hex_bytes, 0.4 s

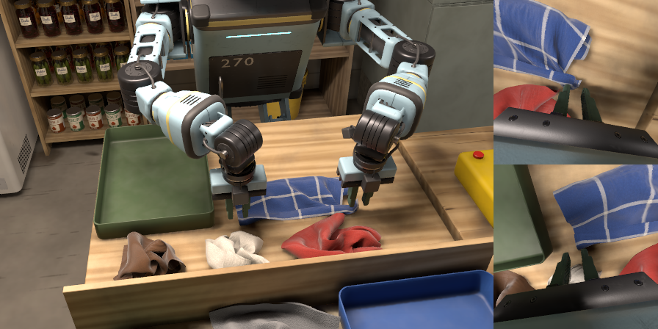R -30 784 825, -3 99 14, 99 1 14, 22. L 239 785 861, -2 99 15, 99 0 14, 22. Base. Camera 832, -1 62 78, 100 1 0

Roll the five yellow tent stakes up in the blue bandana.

87883F71E81A7B1613B718787CE71E7D07A2A08B04800800800
